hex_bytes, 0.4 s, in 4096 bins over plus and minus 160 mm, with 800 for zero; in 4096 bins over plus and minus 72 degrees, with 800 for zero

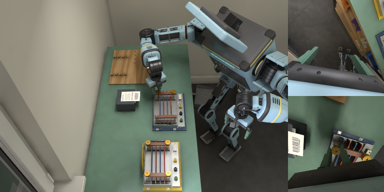R -20 1355 1194, 0 100 1, 88 0 47, 26. L 365 1244 828, 0 100 1, -65 0 76, 110. Base. Camera 1445, -5 76 65, 100 7 0

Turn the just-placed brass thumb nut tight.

8028028047FB800809A73800800800800800800000800800800
